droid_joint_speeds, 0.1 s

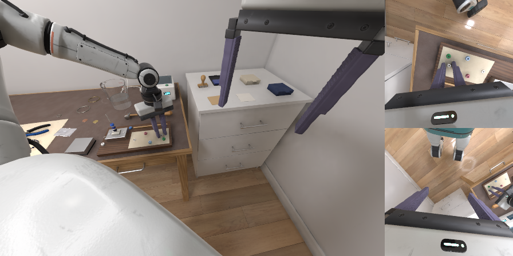R joints 134 2 -96 75 -46 97 -106, 369 51 309, 0 0 -100, 0 100 0, 128. L joints -31 125 11 113 111 -58 97, 393 382 35, 0 0 -100, -93 38 0, 21. Torso joints 228. Camera 138 46 451, 60 40 -69, 55 -83 0

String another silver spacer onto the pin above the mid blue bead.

[0.00, 0.00, 0.00, 0.00, 0.00, 0.00, 0.00, 0.00, 0.00, 0.00, 0.00, 0.00, 0.00, 0.00, 0.00, 0.95, 0.000]
